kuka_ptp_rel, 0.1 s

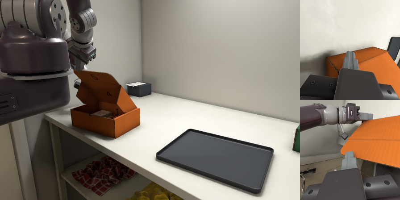R joints -27 -9 55 107 119 24 -94, 380 63 256, 36 58 -73, 23 -81 -53, 0. L joints 6 57 32 59 61 46 -60, 547 98 67, 12 -61 -78, -13 -79 60, 0. Torso joints 749. Base. Camera -203 -615 362, 82 51 -27, 53 -85 -1

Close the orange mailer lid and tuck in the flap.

R: PTP_REL {A1 -0.47, A2 1.46, A3 0.64, A4 0.28, A5 4.73, A6 1.28, A7 -4.74}
R: GRIP(2.0)
L: PTP_REL {A1 0.01, A2 -0.12, A3 -0.05, A4 0.08, A5 -0.09, A6 0.06, A7 0.11}
L: GRIP(2.0)
SET_torso({t1 -1.2})
